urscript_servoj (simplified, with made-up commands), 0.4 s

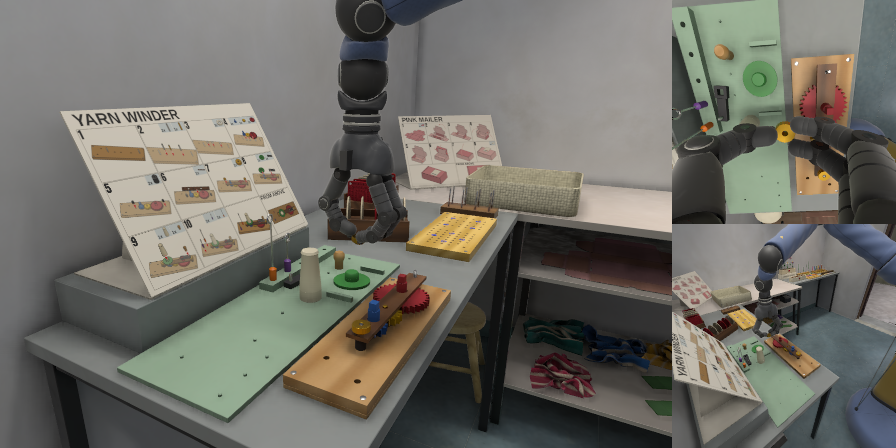R joints -11 122 -7 109 -61 23 -50, 569 -694 129, 1 0 -100, -97 23 -1, 13, tips 0 -19 159, 15 16 160, -15 16 161. Torso joints 569. Base. Camera 320 -14 373, 38 -88 -29, -92 -39 0
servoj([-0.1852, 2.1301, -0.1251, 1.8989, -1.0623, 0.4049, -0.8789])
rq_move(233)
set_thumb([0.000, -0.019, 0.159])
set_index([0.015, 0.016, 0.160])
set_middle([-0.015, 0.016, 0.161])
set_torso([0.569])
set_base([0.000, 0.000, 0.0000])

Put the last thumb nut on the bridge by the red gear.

servoj([0.0123, 2.0965, -0.3810, 1.9311, -1.0432, 0.3631, -1.1027])
rq_move(255)
set_thumb([0.000, -0.015, 0.156])
set_index([0.015, 0.012, 0.158])
set_middle([-0.015, 0.011, 0.159])
set_base([0.000, 0.000, -0.0003])
